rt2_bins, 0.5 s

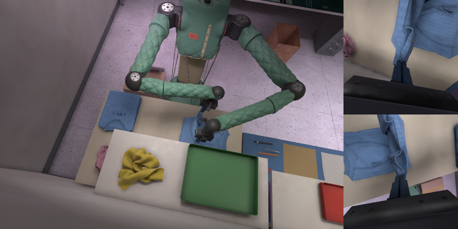R 603 117 247, 20 -24 -95, -2 -97 24, 2. L 827 112 248, 21 -23 -95, 3 97 -23, 2. Camera 1159 -47 1434, -38 -3 -93, -18 98 4

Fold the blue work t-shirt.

0 130 188 104 119 127 127 254 131 187 104 118 128 126 255
